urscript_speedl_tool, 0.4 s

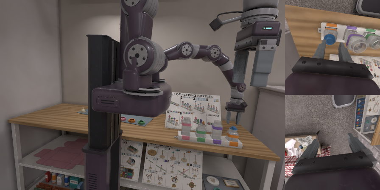R 259 15 380, 0 100 0, 19 0 98, 94. L 582 305 924, 0 100 0, -97 0 26, 42. Base. Camera 455, 1 17 98, 100 -5 0

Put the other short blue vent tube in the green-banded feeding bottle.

speedl(in_tool([0.001, 0.000, 0.000, 0.00, 0.00, 0.00]), a=5) # right
rq_move(0) # right
speedl(in_tool([-0.019, 0.206, -0.102, 0.03, -0.01, 0.00]), a=5) # left
rq_move(140) # left
set_base([0.000, 0.000, 0.000])
